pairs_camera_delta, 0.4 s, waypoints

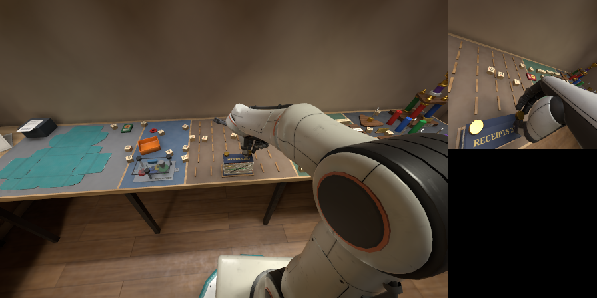R 119 12 789, 0 73 69, 59 -56 59, 25, tips 21 43 177, 34 89 178, 9 90 178, -14 58 92, -30 56 83. Base. Camera 1433, 0 -72 -69

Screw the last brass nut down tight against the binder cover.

position x=+1 y=-1 z=-1 rotation rx=+0.6 ry=-11.2 rz=-9.9 grip=-10 thumb thumb_x=+0 thumb_y=+5 thumb_z=+0 index index_x=+0 index_y=-4 index_z=+0 middle middle_x=+0 middle_y=-5 middle_z=+0 ring ring_x=+0 ring_y=-1 ring_z=+1 little little_x=+0 little_y=+0 little_z=+1
